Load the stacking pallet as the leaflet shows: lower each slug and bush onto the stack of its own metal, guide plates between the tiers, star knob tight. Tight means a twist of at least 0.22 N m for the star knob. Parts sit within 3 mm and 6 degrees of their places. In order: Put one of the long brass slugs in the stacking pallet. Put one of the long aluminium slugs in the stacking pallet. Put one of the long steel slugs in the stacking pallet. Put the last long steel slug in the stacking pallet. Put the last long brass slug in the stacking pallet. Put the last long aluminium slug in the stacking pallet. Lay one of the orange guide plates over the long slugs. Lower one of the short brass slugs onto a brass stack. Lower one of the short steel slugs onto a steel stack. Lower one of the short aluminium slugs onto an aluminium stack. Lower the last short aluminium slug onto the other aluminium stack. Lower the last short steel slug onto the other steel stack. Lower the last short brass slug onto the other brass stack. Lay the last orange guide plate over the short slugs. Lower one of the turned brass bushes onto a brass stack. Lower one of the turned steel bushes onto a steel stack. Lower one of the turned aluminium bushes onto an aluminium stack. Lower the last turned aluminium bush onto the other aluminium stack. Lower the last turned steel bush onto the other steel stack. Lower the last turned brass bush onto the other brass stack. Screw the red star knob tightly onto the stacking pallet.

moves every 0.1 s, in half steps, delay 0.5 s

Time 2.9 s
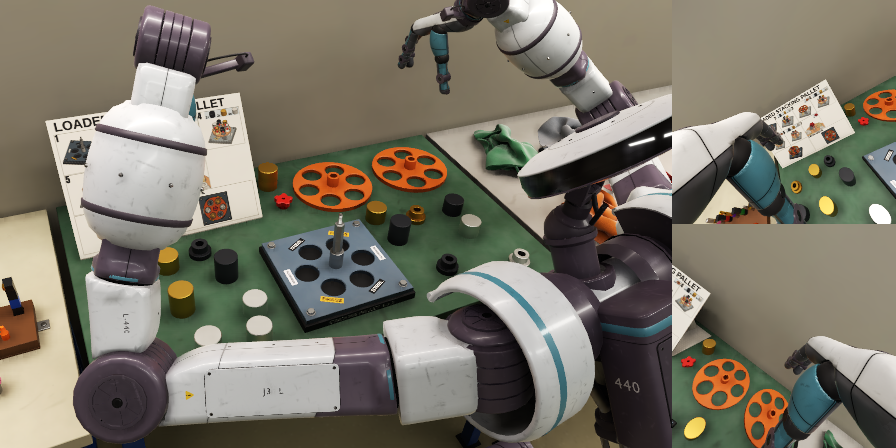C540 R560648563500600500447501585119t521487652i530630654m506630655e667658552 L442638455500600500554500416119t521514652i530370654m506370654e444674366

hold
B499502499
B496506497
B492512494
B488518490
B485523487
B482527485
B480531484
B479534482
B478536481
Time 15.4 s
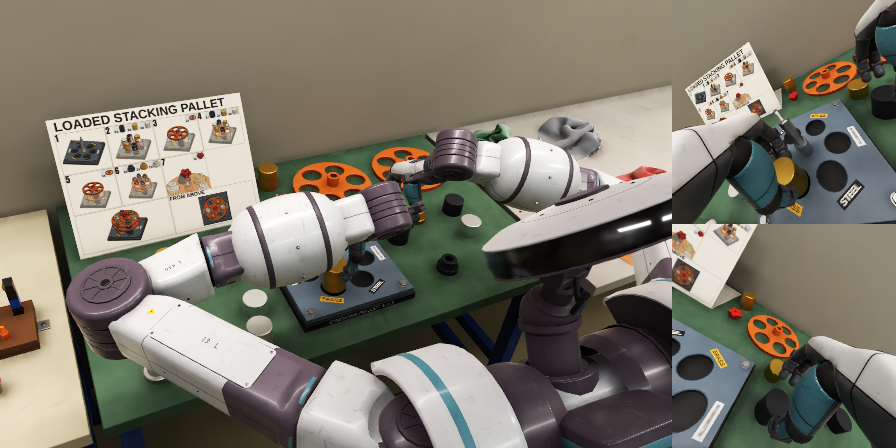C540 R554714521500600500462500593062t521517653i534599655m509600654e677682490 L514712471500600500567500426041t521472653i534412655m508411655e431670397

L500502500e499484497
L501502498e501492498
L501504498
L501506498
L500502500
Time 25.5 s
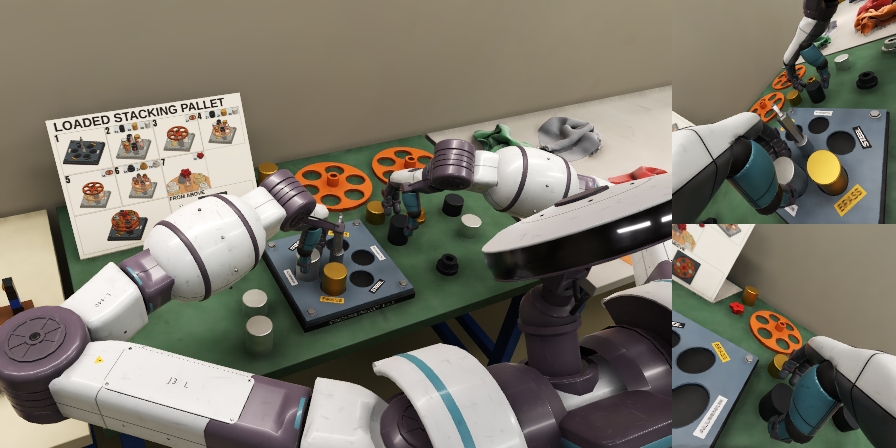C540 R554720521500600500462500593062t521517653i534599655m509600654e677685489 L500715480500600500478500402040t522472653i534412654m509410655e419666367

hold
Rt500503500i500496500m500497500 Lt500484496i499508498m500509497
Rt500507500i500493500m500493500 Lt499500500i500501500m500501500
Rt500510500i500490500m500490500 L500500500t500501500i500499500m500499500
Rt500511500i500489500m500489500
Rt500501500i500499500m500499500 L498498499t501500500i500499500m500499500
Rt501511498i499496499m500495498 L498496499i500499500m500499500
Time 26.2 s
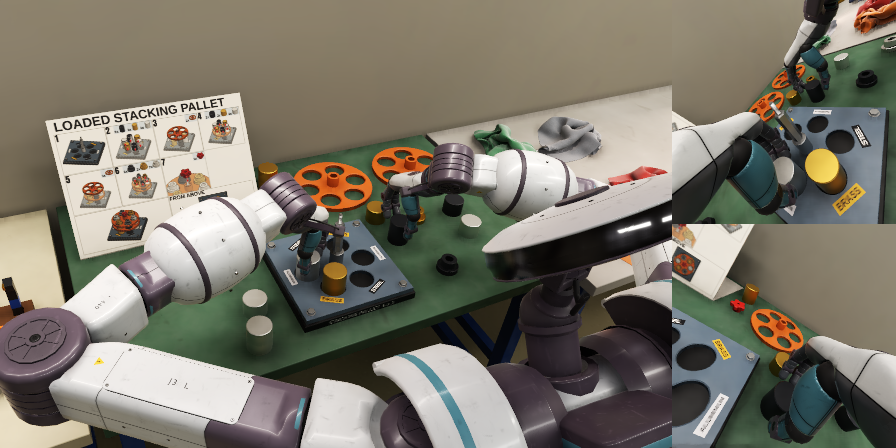C540 R554722521500600500462500593062t521517653i534599655m509600654e678686489 L500716480500600500478500402040t522472653i534412654m509410655e419667367

Rt502524494i499490497m500490496 L500488500t500504500i500495500m500495500
Rt503532491i498485496m500485495 L500480500t500506500i499493500m500494500
L497468501m500496500
R500498500t502532491i498484497m499483495 L490460501t500502500i499498500m500500499e499476494
R500488500 L472464503i500501500m500502500
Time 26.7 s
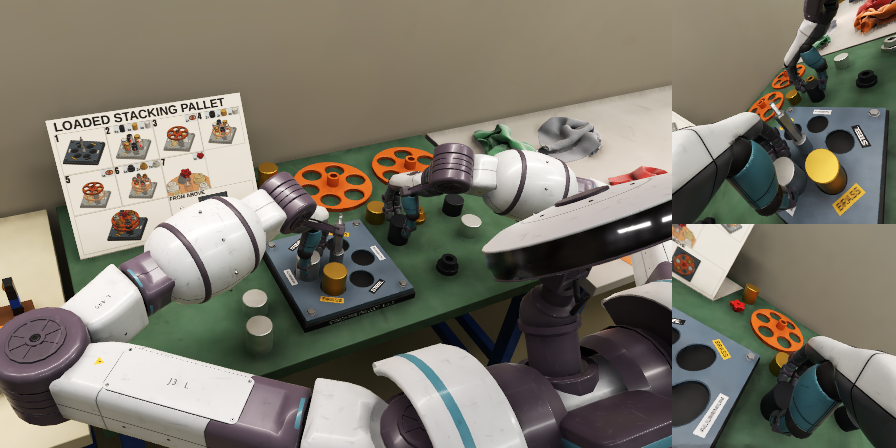C540 R554722521500600500462500593045t521525653i534590655m509591655e678686489 L500716480500600500478500402045t522475653i535410655m509408655e419666367

R500478500 L450474503
R496458495 L427488502
R493440486 L410498502
R481434463500504500500 L400506503
R469446441500508500500 L398510502e494500455
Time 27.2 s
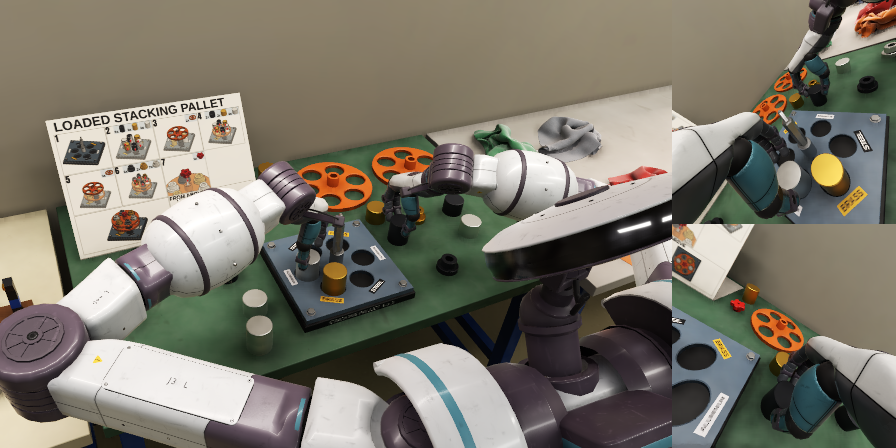C540 R554722520500600500462500593041t522528653i534588654m508590654e678686489 L498708480500600500478500402056t522480653i534404655m509404654e419662365

R457464421500510500500 L405514502
R450480409500510500500 L412514502
R448490405501510498500e417490524 L430516501
R446496404499510497500e416460526 L448516502
R449498406498510499500e418426522 L473514501
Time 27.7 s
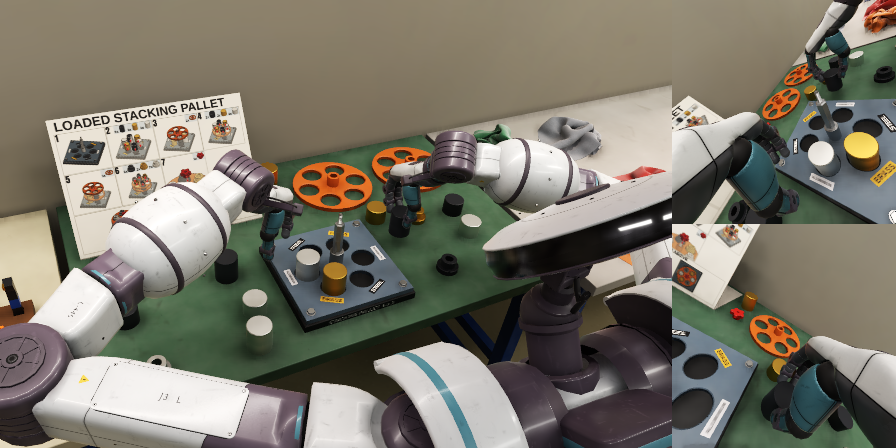C540 R551711515500600500464500593040t521528653i534587655m508590654e672681491 L476707481500600500478500403054t522480653i534405655m509405655e417663353

R454498414500510500500e426410518 L491512499
R464502431500508500500e437420511 L499506497
R474504449498506499500e448440506 L501502498
R486506471e472462503
R495506489e488474499
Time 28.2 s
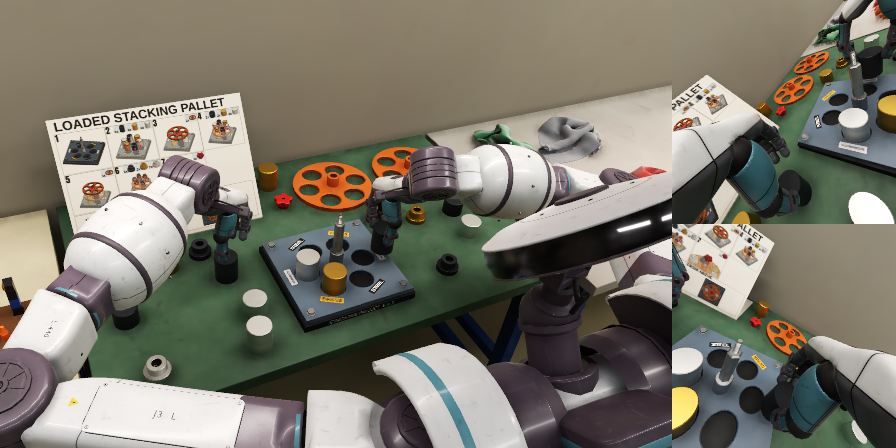C540 R539708494500600500472500596040t521528653i534587655m508590654e656678496 L458711481500600500478500403054t522480653i534405655m509405655e416665348

R501504498e503476499
R501500498e501476498
R500496500e501480498
hold
hold
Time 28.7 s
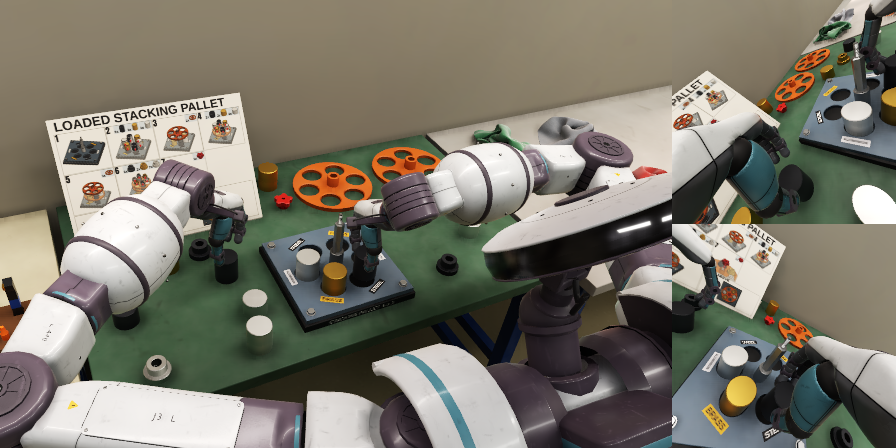C540 R530711477500600500479500598040t521528653i534587655m508590654e641660499 L456713481500600500478500402054t522480653i534405655m509405655e416665348

hold
hold
hold
R501492498
L501498498
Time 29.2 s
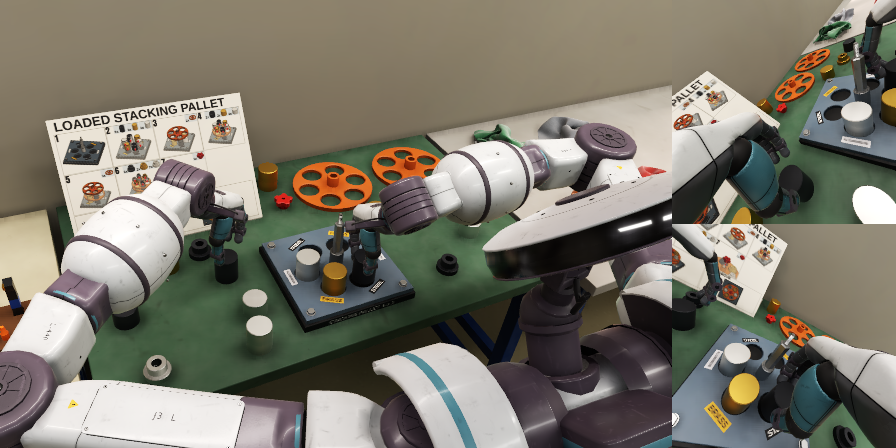C540 R530712478500600500479500598040t521528653i534587655m508590654e641656499 L457713481500600500478500402054t522480653i534405655m509405655e416665348

R501492498
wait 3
L498502499t500503500i500496500m500496500
R497496501 L498506499
R497498501 L501508498t500503500
R498500499 L501510498
R500502500 L501510498
R500502500 L501510498
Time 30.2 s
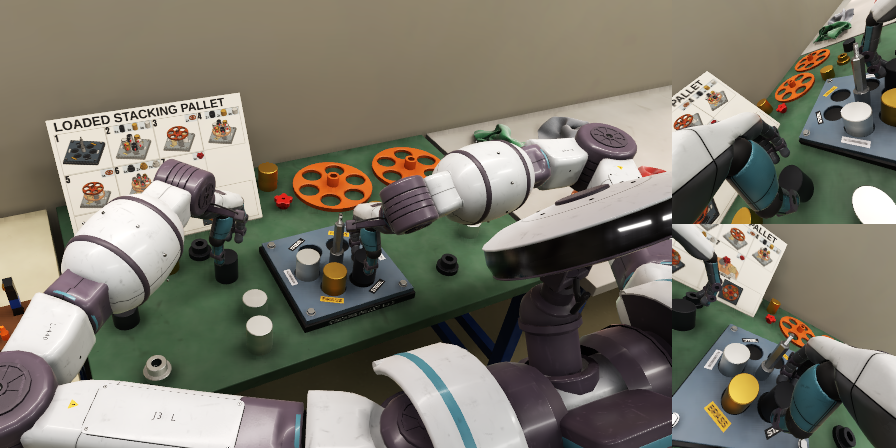C540 R530712477500600500479500598040t521528653i534587655m508590654e641656499 L457713481500600500478500402055t522480653i534404655m509404655e416665348

R500502500 L500510500
R501500498 L498510499
R501502498 L499510497
R501502498 L501510498
R500502500 L500510500
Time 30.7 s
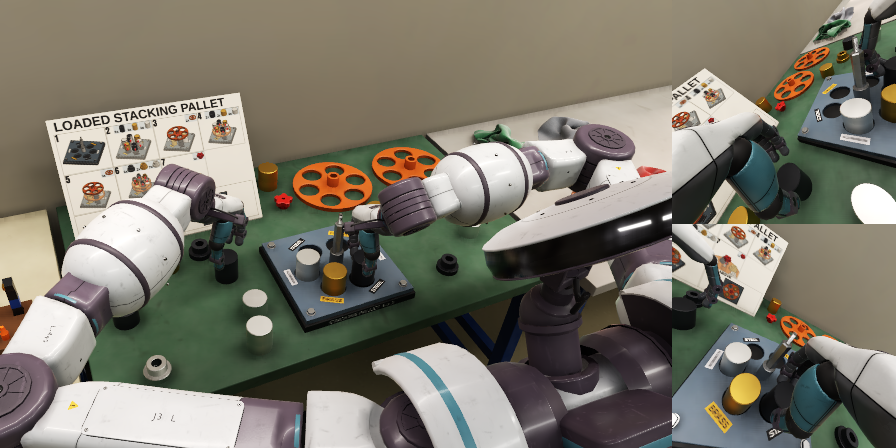C540 R530714478500600500479500598040t521528653i534587655m508590654e641657499 L457715481500600500478500402061t522483653i534401655m509401655e416666348

R500502500 L500510500
R500502500 L501510498
R501502498 L501508498
R501500498 L500506500
hold
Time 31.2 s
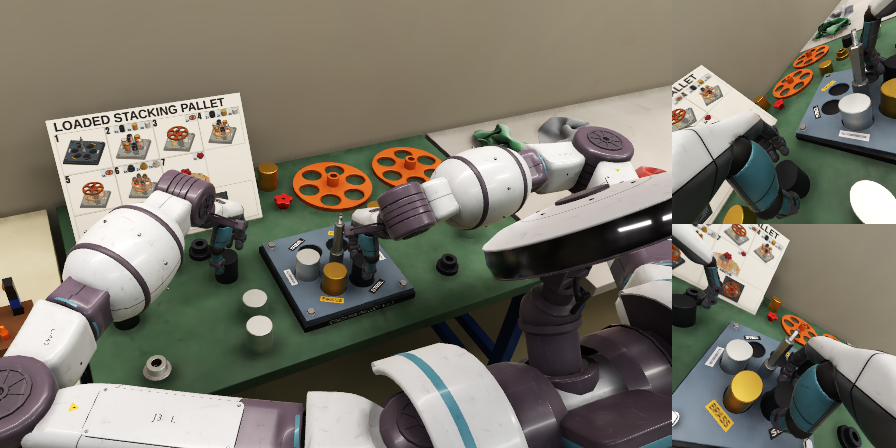C540 R530716478500600500479500598040t521528653i534587655m508590654e641658499 L456718481500600500478500402061t522483653i534401655m509401655e416667347

hold
hold
R501502498t501517496i499492498m501491497 Lt500496500i500504500m500504499
Rt499500500i500499500m500499500 Lt500492500i500507500m500508499
R500500500t500499500i500501500m500501500 Lt500489500i500510500m500511500
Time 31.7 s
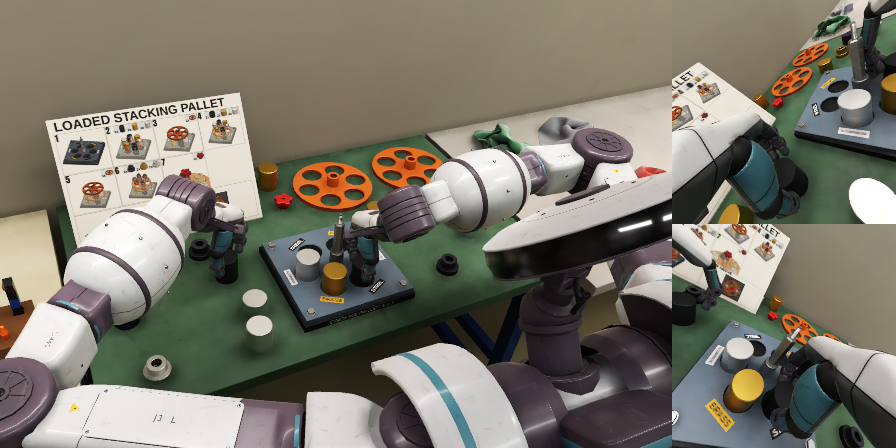C540 R530717478500600500479500598040t521528653i534587655m508590654e641659499 L456721481500600500478500402061t522483653i534401655m509401655e416668347

R500498500 Lt500489500i500511500m500511500
Rt500500499i500501500m500501500 Lt500499500i500501500m500499500
R501496498t500499500i500501500 Lt501489498i499502499m500502498
R500488500t500495500i500505500m500504500 Lt502476494i498508498m500508496
R500478500t500494500i499507499m500506499 Lt502468491i498513497m499513496
R501464506t500496500m501506499 Lt502471492
R503454514i500502500m501501500 Lt502468491i499516496m499516495
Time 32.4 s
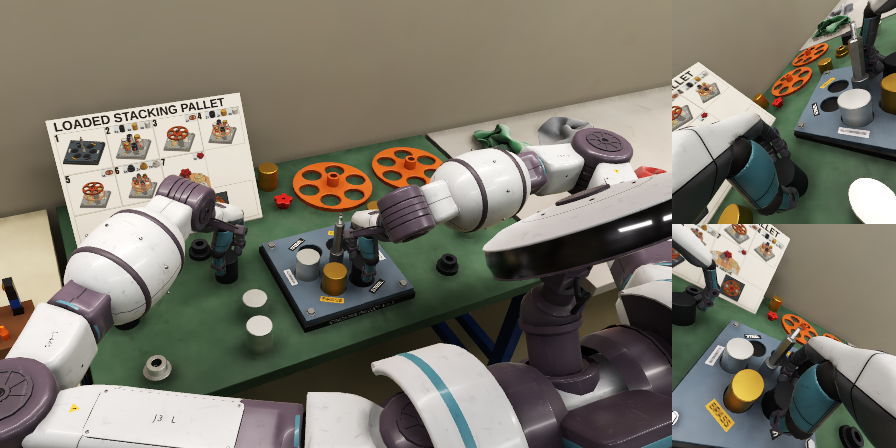C540 R530717478500600500479500598044t521525653i534589655m508592655e641659499 L456720481500600500478500402043t522475654i534412655m509411655e416668347

R503452538500498500500m501498500
R504458565500494500500
R506464588500492500500t500501500
R507468598500492500500
R505476604500492500500
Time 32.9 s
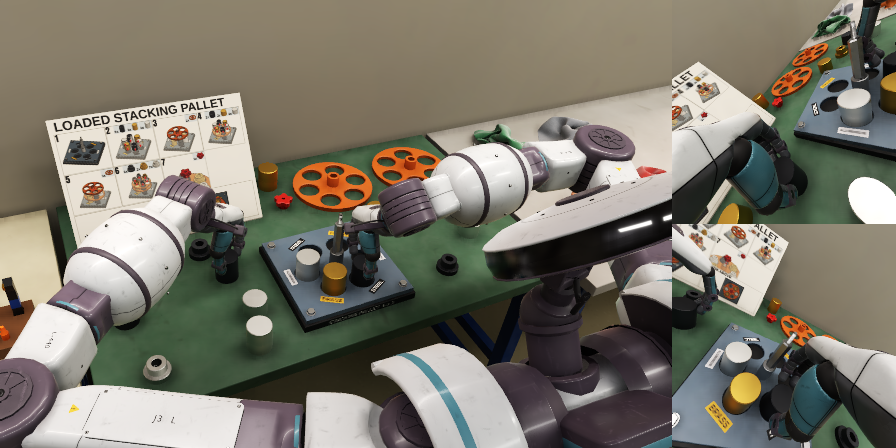C540 R530711478500600500479500598056t521520653i533596654m508598654e642655499 L456721481500600500478500402041t522472653i533411654m508411654e416668347

R498480607502492501500
R488486608502492501500
R476492604502492501500e494500501
R461498599502490501500e473500504
R448502593502490501500e458502506 L500498500
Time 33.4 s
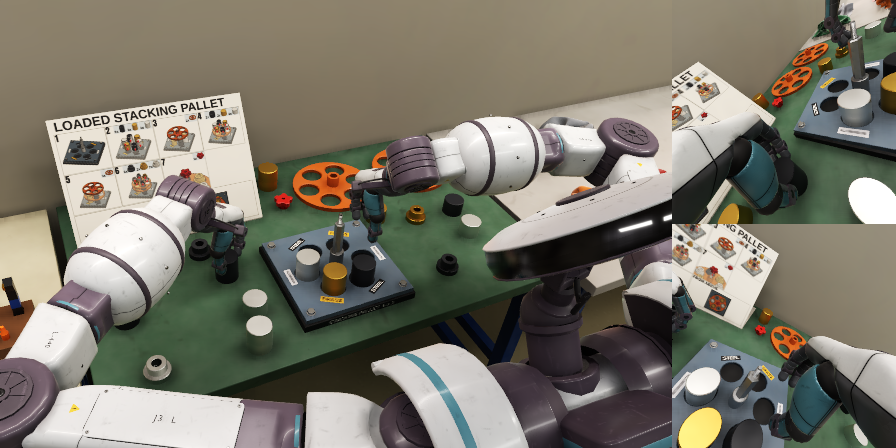C540 R531701499501600499473501596054t521521653i534595655m509596654e652652497 L456721481500600500478500402040t522472653i534412654m508411653e416668347

R435508587501490503500 L500490500
R426514578502490504500 L502478504
R420518569503490502500 L511460517501506498500
R415518563503490502500 L521446533501512498500
R411520558503490502500 L532434553502518501500e508480568
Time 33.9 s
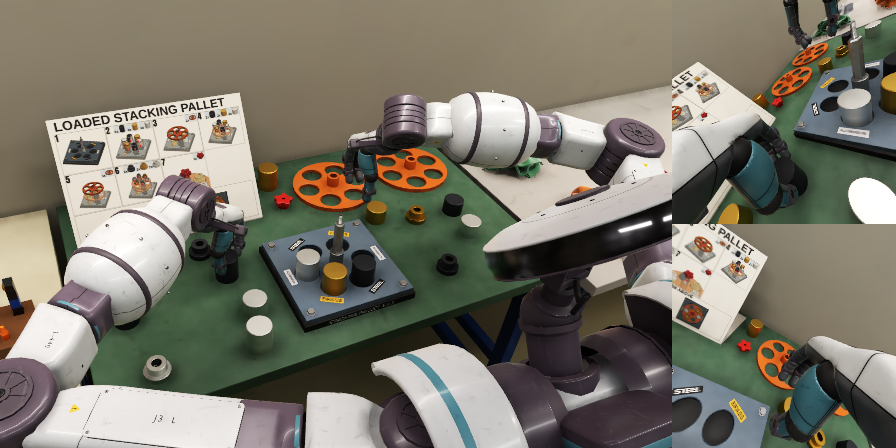C540 R527698524501600499466501594054t521521653i534595655m509596654e651652498 L456721481500600500478500402040t522472653i534412654m508411653e416668347

R409524554503492502500 L544434568502524501500e513478588
R406528551503492502500 L561442567500528500500e517484593
R406528548503492502500 L574456554500532500500e518490584
R410526546503492502500 L589474533502536501500e518496570
R416524540503492502500 L599490513502536501500e517502557
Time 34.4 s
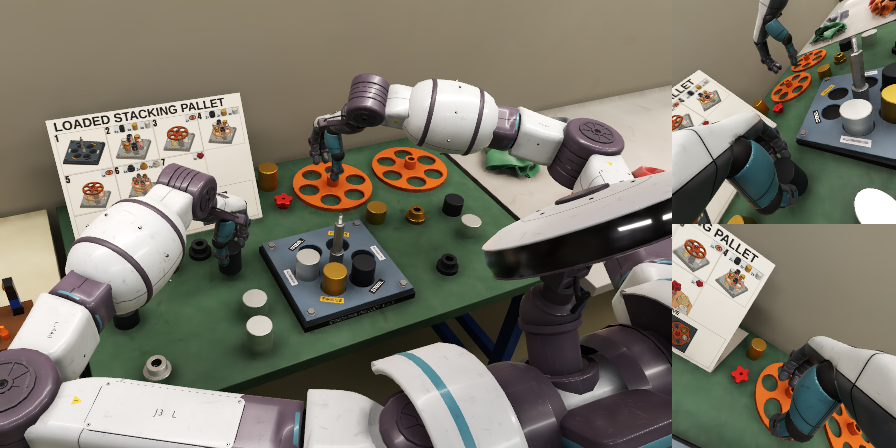C540 R505701547501600499456501590054t521521653i534595655m509596654e626655499 L459713486500600500472500404040t522472653i534412654m508411654e417666356

R431522531503494502500 L604504495500534500500e517508550
R450522522503496502500 L601514486501532498500e513512535
R469516513503498502500 L582518485501526498500e512512529
R486514503 L561516488500520500500e509512523
R496508499 L533512493500512500500e506510513
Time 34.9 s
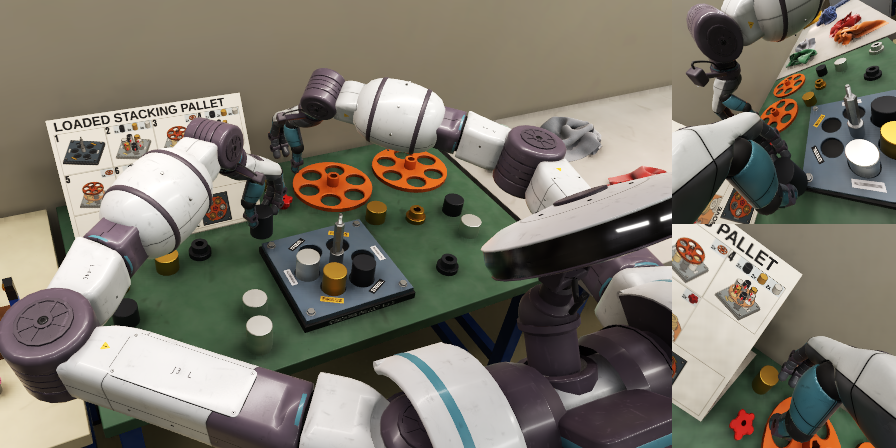C540 R481708561501600499449502586054t521521653i534595655m509596654e598660494 L479703500500600500445500416040t522472653i534412654m508411654e422664377

L514510497e503508507
L502506497e500504500
L499502497e500502500
L500494500501500498500e499498497
R501500498 Le500498500
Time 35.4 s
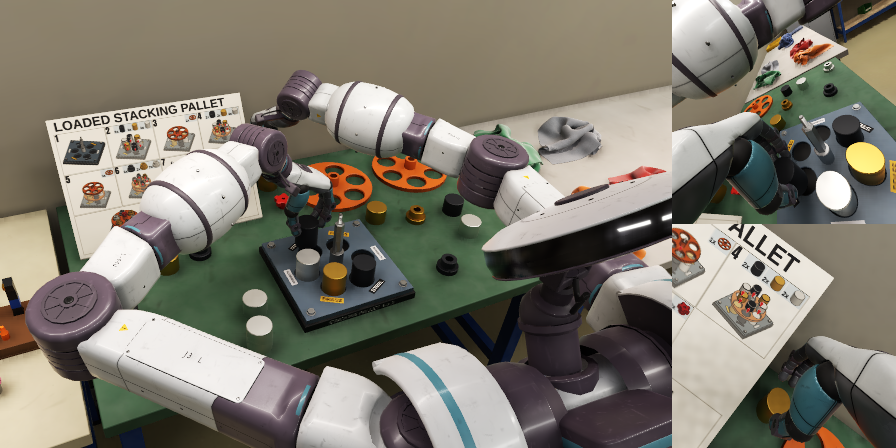C540 R472713566500600499447501585054t521521653i534595655m509596654e587662490 L500708498499600500427500432040t522472653i534412654m508411654e425667385

hold
L499496497
hold
hold
R501500498t500496500i500504500m500504500
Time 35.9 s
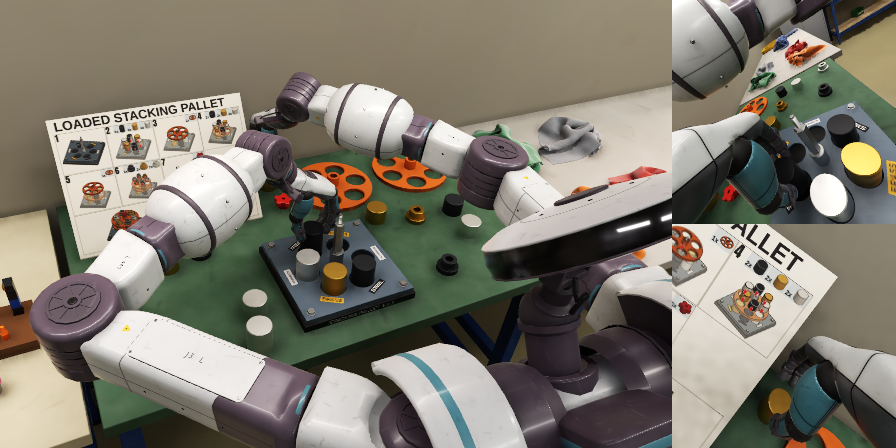C540 R471713566500600500447500585054t521521653i534595655m509596654e587662490 L501711497500600500426500433040t522472653i534412654m508411654e425668384

R503504502 L501494496
R504508505 L499498494
R503510502 L499500494
R502510501 L499502497
R502510501 L501502498
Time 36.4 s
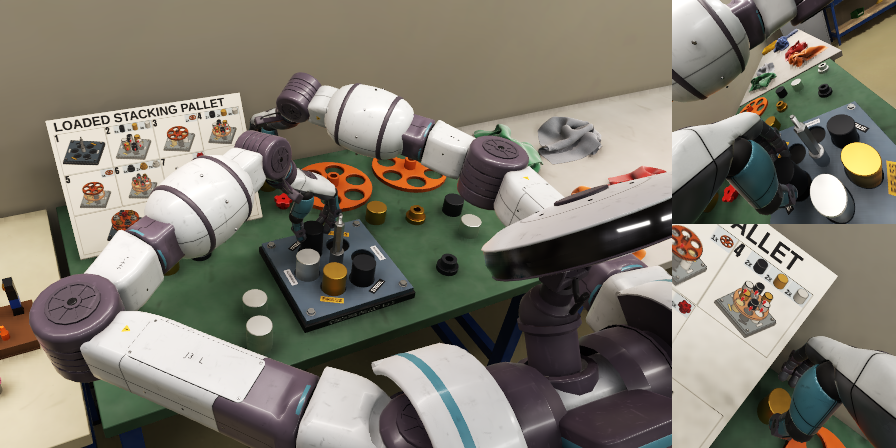C540 R471713566500600500447500585054t521521653i534595655m509596654e588662490 L501711497500600500426500433040t522472653i534412654m508411654e425668384

R502508501 L503502499
R501508498 L503502499
R501508498 L500504500
R501510498 L498504499
R500510500 L501504498
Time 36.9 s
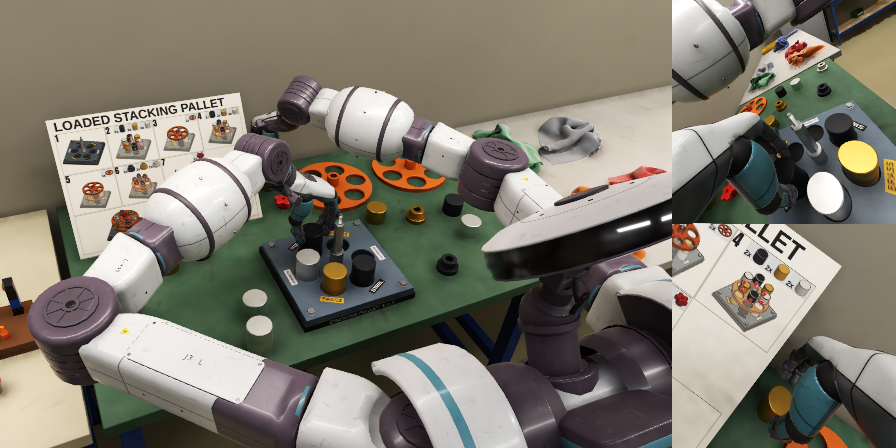C540 R472716567500600500447500585062t521517653i534599655m509599654e588664490 L501712497500600500426500433040t522472653i534412654m508411654e425669383

R500510500 L501502498
R501510498 L501502498
R501510498 L500502500
R501508498 L500502500
hold
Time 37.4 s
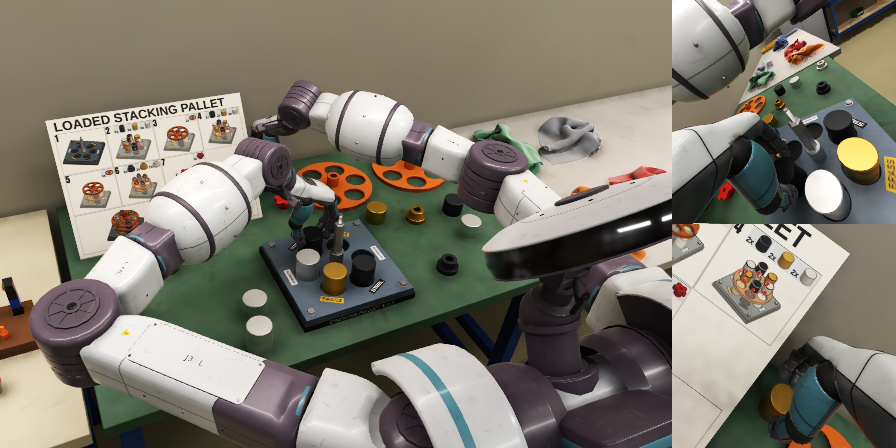C540 R472719567500600500447500585062t521517653i534599655m509599654e588665490 L501715497500600500426500433040t522472653i534412654m508411654e425670383

R500502500
hold
hold
hold
hold
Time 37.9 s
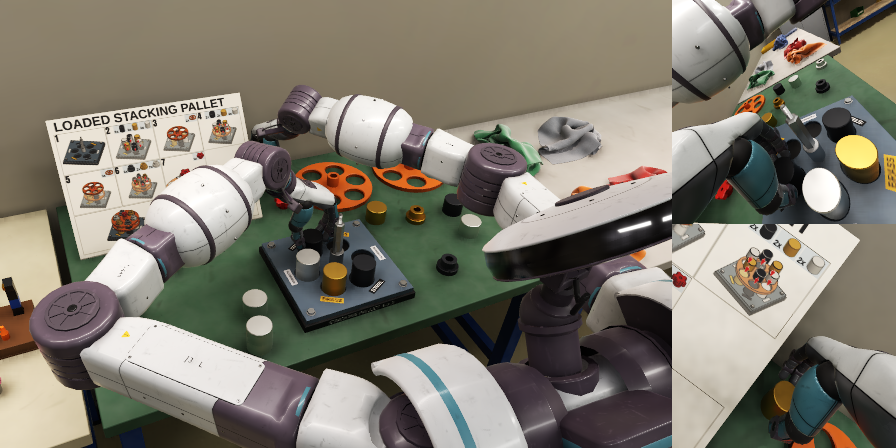C540 R472721566500600500447500585062t521517653i534599655m509599654e588666490 L501716497500600500426500433040t522472653i534412654m508411654e425671383

R499500502
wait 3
Rt500504500i500496500m500497500 L500506500t501484496i499508498m501508498
Rt500508500i500493500m500493500 L500504500t500499500i500501500m500501500
R500502500t500511500i500490500m500490500 L500502500t500501500i500499500m500499500
Rt500511500i500489500m500489500 Li500499500
Rt501500500i499499500m500499500 L500500500t500500499i500499500m500499500
Rt501508498i499497499m500496498 L500498500t500501500i500499500m500499500
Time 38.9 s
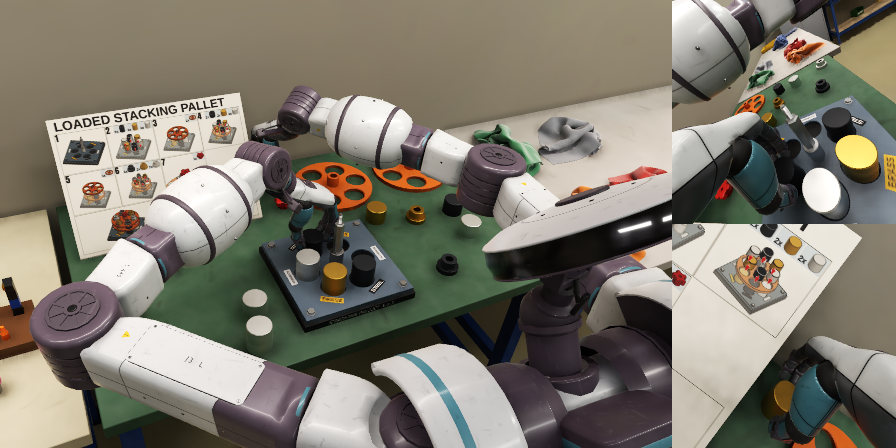C540 R472722567500600500447500585062t521517653i534599655m509599654e588667490 L501716497500600500426500433040t522472653i534412654m508411654e425671383

Rt502522494i498491497m499491496 L500488500t500504500i500495500m500495500e501488503
Rt503530492i499486497m499486496 L500478500t500506500i499493500m500493500e501482503
L498464496t500504500i499495500m501495500
R500496500t503530492i498484497m500483496 L491456492i500499500m501499500
R500490500i498483496m500483495 L474458478m501502500
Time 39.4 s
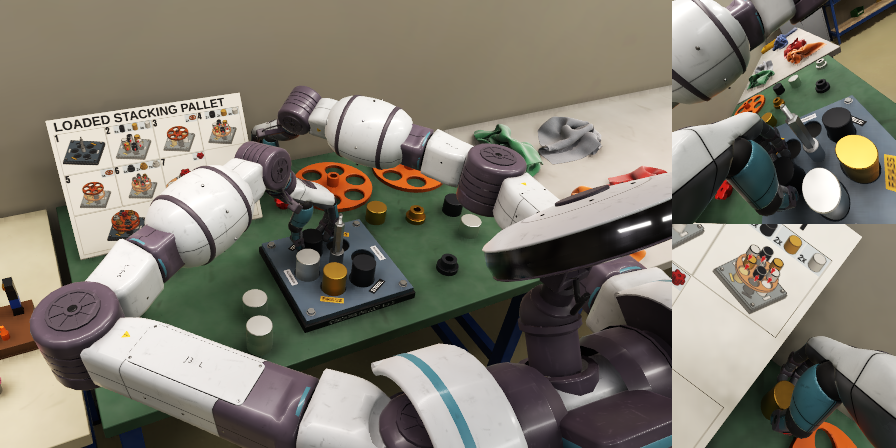C540 R472722567500600500447500585045t521526653i534590655m509592655e588667490 L501716497500600500426500433045t522475653i534410654m508409654e425671383

R500480500t503530491 L457470464500498500500
R507462493500498500500t503531491 L437486446t500499500e478492432
R518444483 L428498431498496499500e476496414
R541438467 L434504418e476500400
R560436453500498500500 L448506408499496502500
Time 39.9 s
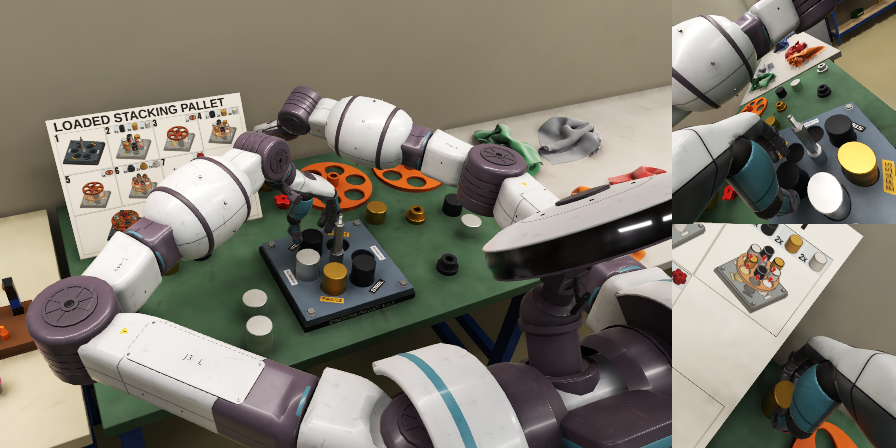C540 R472722567500600500447500585040t521529653i534589654m509591654e588666490 L499708495500600501426500433056t521480653i534404654m509403654e424667381

R574446446 L463508401499496502500
R581452443500496500500 L475506397500496500500
R582460439 L489508394498496499500
R579464435498496499500 L500508392497496501500
R577468431 L504508397
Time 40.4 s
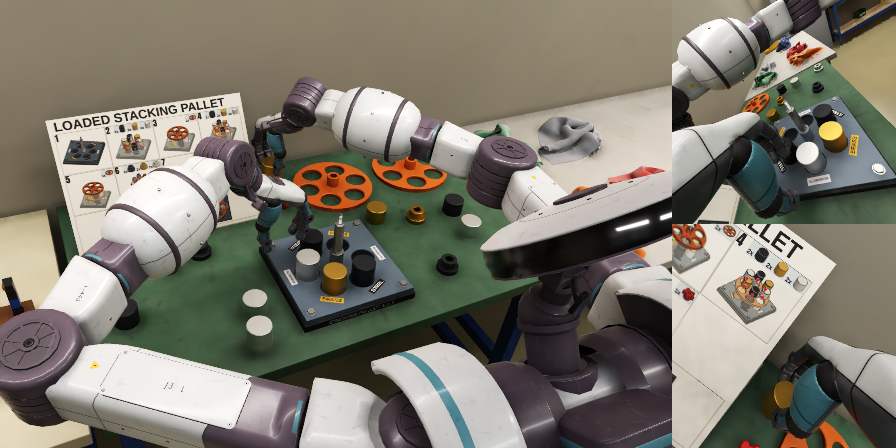C540 R477713562500600500446500584040t522528653i534588654m509590654e601661495 L483706478501600501428501431054t521479653i534405654m509405654e417666357

R577472428497496498500 L505510405498498499500
R573478423 L506512422498498499500
R564484418497496501500 L504512443498498499500
R550494411 L502514468
R538506407498496499500 L502514487
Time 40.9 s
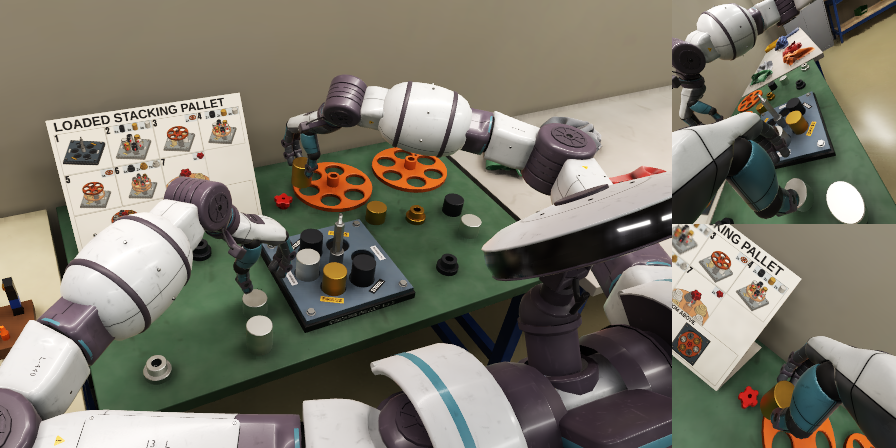C540 R498704546500600501444499583040t522528653i534588654m509590654e629657499 L478709450499600501431500428054t521479653i534405654m509405654e417666327

R520520408
R507528413e507508500
R500526428498498499500e497504501
R499520447t502532490i498485496e497506501
R501516469498498499500e497506501
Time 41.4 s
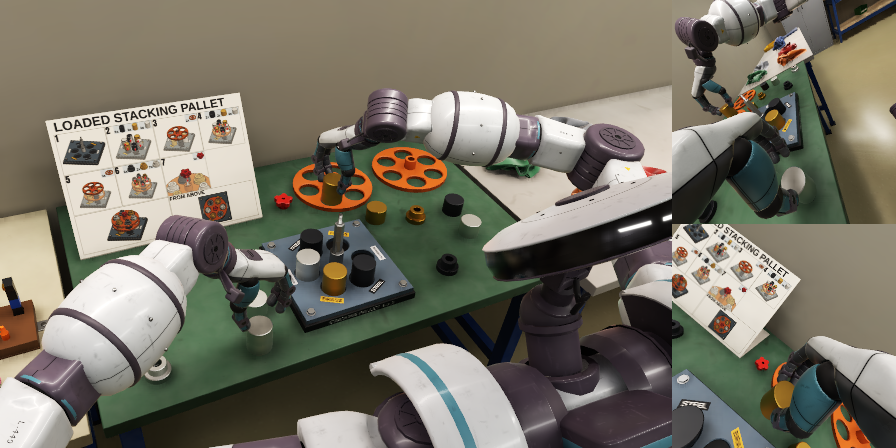C540 R515702524499600501441499581040t522528653i534588654m509590654e648657498 L479712435500600501432501427054t521479653i534405654m509405654e419665313

R501514488e497506501
R501506498e500504500 L500500500
R500498500e500500500
Re500498500
hold
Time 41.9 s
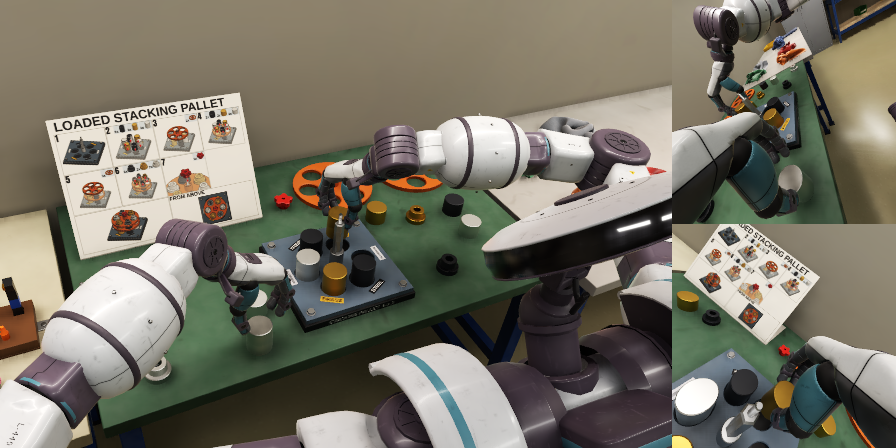C540 R517709505499600501440499580040t522528653i534588654m509590654e648660498 L479713435500600500432500427054t521479653i534405654m509405654e419664313

hold
hold
R501494498 Lt500503500i500497500m500497500
L501504498t500504500i500496500m500496500
R502496497 L501508498
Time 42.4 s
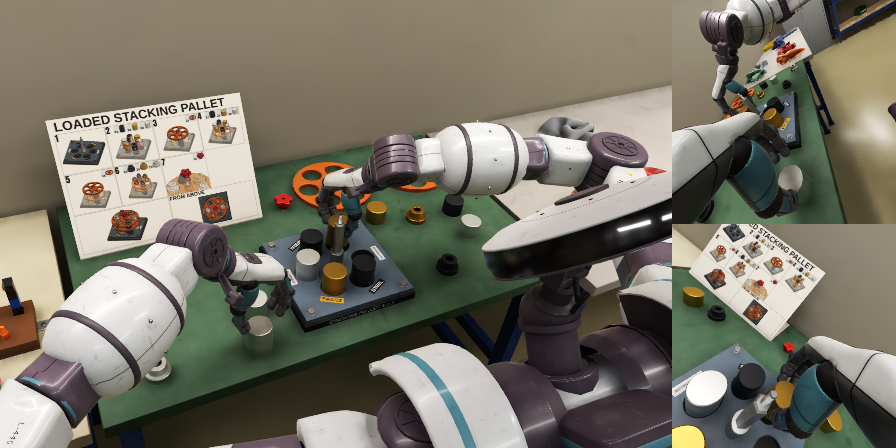C540 R517712504500600500439500579040t521529653i534588654m509590654e648661498 L479713435500600500432500427054t521479653i534405654m509405654e419665313

R501498496 L500510500
R499500497 L500510500
R501502498 L501510498
R501502498 L501510498
R501502498 L501508498
R501500498 L500508500
R500502500 L500510500
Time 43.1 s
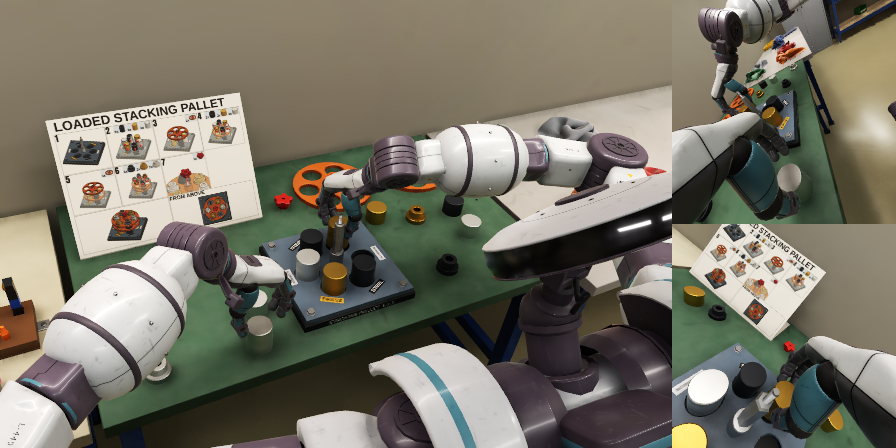C540 R517713504500600500439500579040t521529653i534588654m509590654e648661498 L479715435500600500432500427061t521483653i534401654m509401654e419665313

R498502499 L501510498
R499504497 L501510498
R501502498 L500510500
R501502498 L500510500
R500502500 L501508498
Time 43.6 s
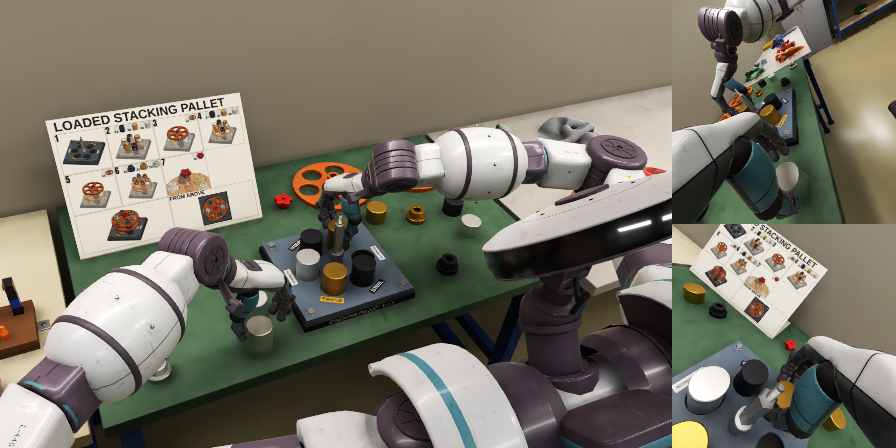C540 R517715504500600500439500579040t521529653i534588654m509590654e649662498 L479718435500600500432500427061t521483653i534401654m509401654e419665313

hold
hold
L500500500
hold
hold
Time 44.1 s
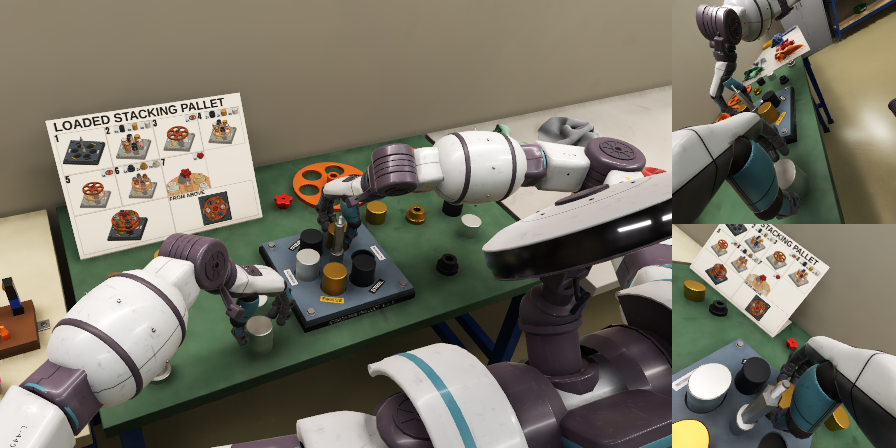C540 R517717504500600500439500579040t521529653i534588654m509590654e648664498 L479721435500600500432500427061t521483653i534401654m509401654e419666313

hold
R501504498t501516497i499492499m500492498 L500500500t500496500i500503500m500503500
Rt500499500i500499500m500499500 Lt500492500i500507500m500506500
R501502498i500501500m500501500 Lt500489500i500510500m500509500
R500502500t500499500 Lt500489500i500511500m500511500
R501500498i500501500 Lt500499500i499499500m500499500
R501498498t500499500m500501500 Lt501491499i499501500m499502499
R500490500t500495500i500505500m500504500 Lt502478495i498507498m499508497
R500478500t500494500i499506500m500506500 Lt503470492i499513497m499513496
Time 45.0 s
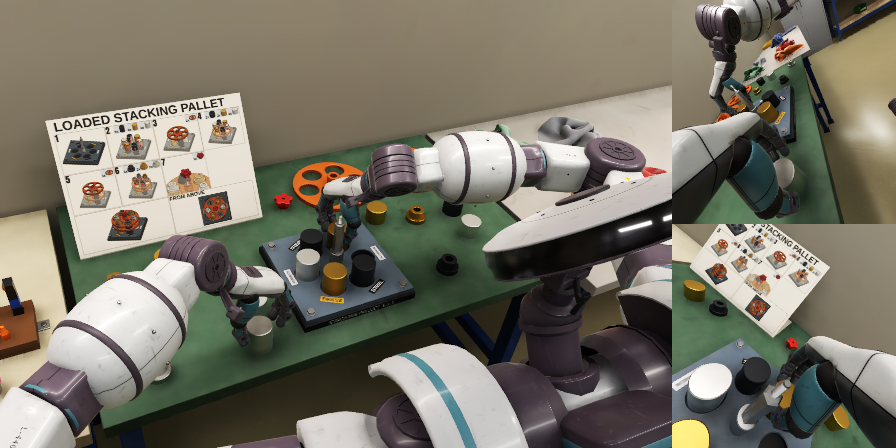C540 R517717504500600500439500579043t521527653i535589655m509591654e648664498 L479721435500600500432500427052t521478653i534406654m509405654e419666313

R502462501 Lt502473492i499513497m500513496
R500450507i499501500m500501500 L500498500t502470491i499517496m500518495
R498452525m500498500 L500490500
R498464547m500497500 L502478501
R497482573e503486499 L510464507
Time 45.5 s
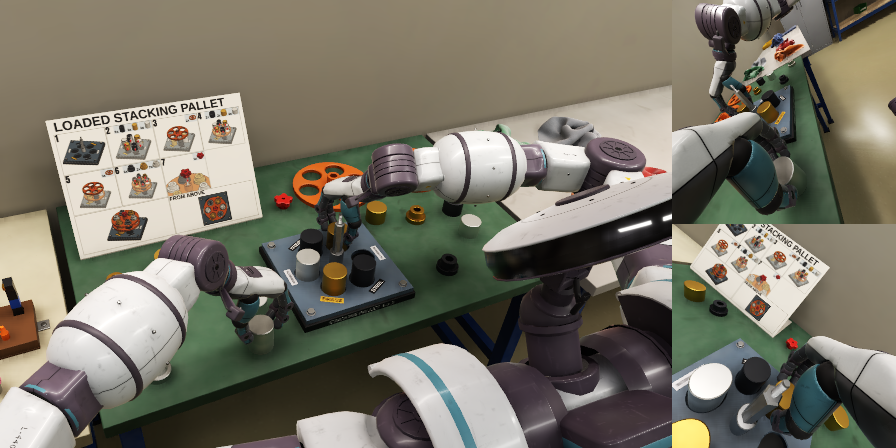C540 R517716504500600500439500579049t521524653i535593655m509595654e648663498 L479721435500600500432500427042t522471653i533410654m509409654e419666313

R497496592 L522452514500498500500e493488524
R495506602 L543446529
R495514605 L563444542500498500500
R495520605 L578452549499498502500
R495526605 L581458552500496500500
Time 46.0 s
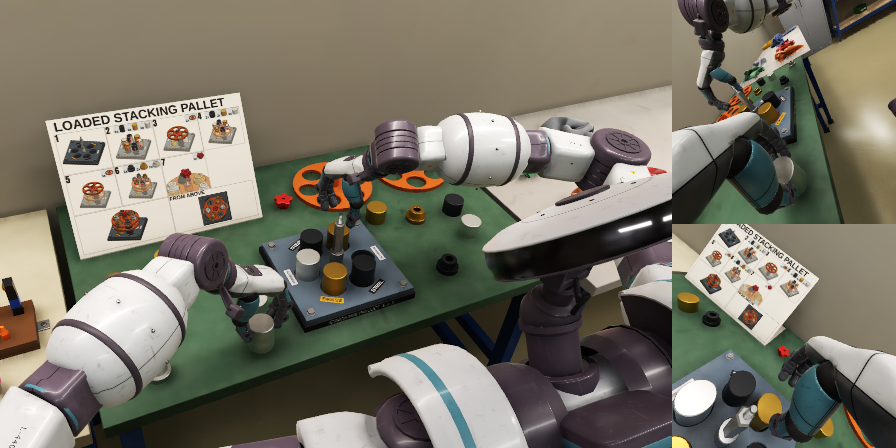C540 R517705511500600500439500579055t521520653i534596655m509596655e648657498 L480718435500600500432500427040t522471653i534411654m509410654e419666314

R495526602 L583460555
R495526602 L582462557500498500500
R495524598 L581462559500498500500e509480616
R496526589 L579462562501496498500
R497524573 L574462566503496499500
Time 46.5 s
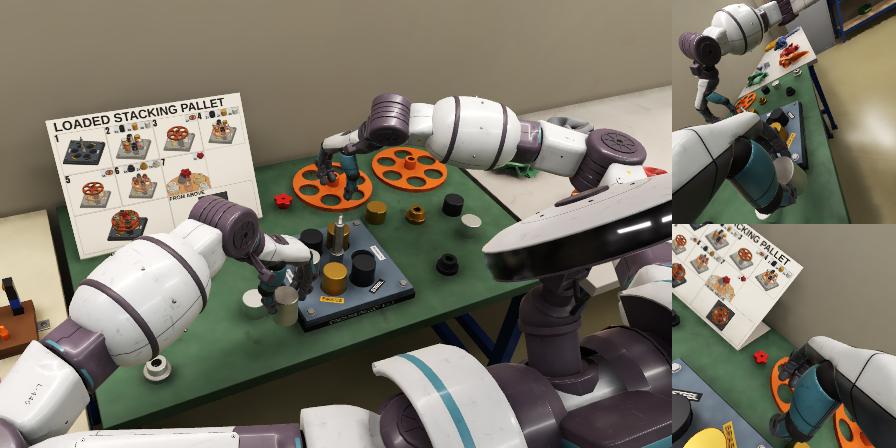C540 R516707535500600499439501579055t521520653i534596655m509595654e646659499 L492706443500600500433500426040t522471653i534411654m509410654e416664329

R496522553 L569464570
R497516529 L559462578503498499500e534478607
R498514511 L549462585501496498500e535472595
R500510500 L533470584
L520482578502498501500
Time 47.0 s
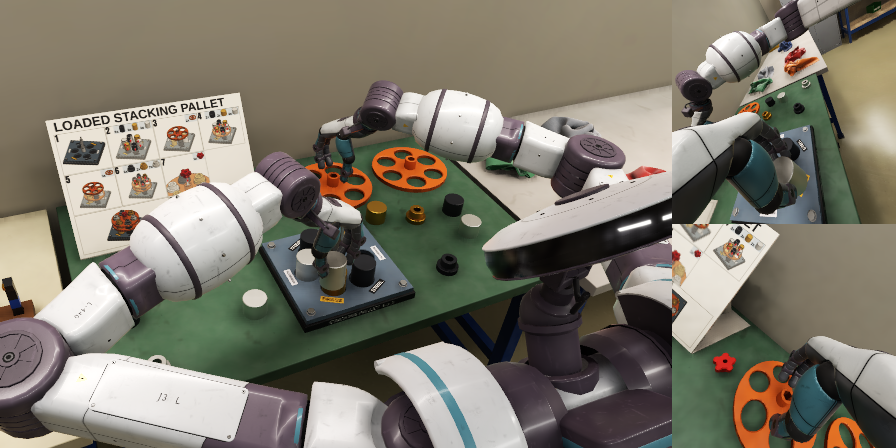C540 R514714562500600499439501579055t521520653i534595655m509595654e637664499 L514696459500600499436499424040t522471653i534411654m509410654e418660361

L509508566
L505534554503498499500
L502566540e506530516
L501584527e505534511
R500498500 L498584513
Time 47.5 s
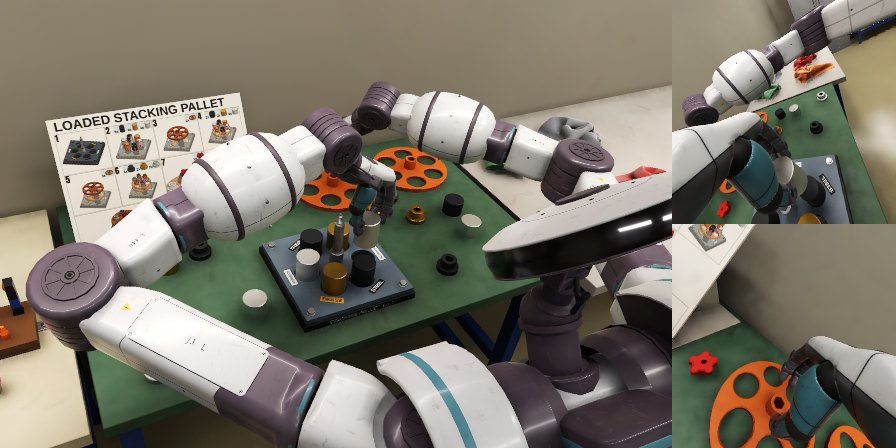C540 R514719570500600500439500579055t521520653i534595655m509595654e634666499 L529686483500600499438499422040t522471653i534411654m509410654e429655392

L499570504
L498548499
L498528499
L498514499
hold
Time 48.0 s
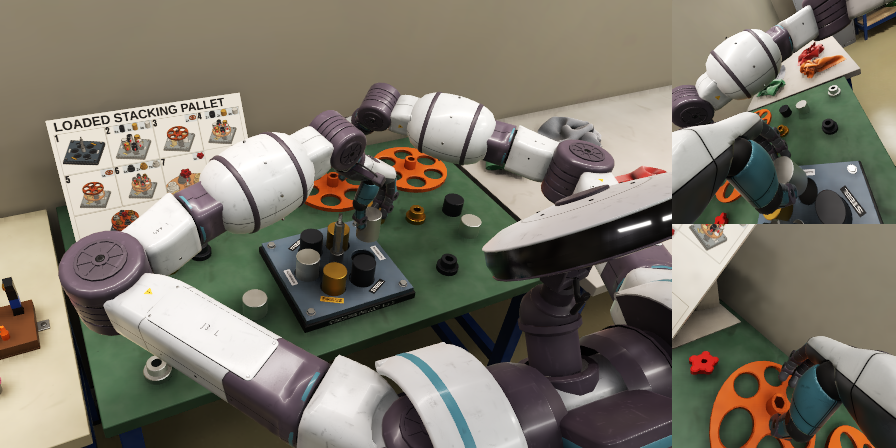C540 R514719570500600500439500579055t521520653i534595655m509595654e634666499 L531701495500600499438500421040t522471653i534412654m509410654e432662398

L500500500
hold
hold
hold
R500502500t500503500i500496500m500496500
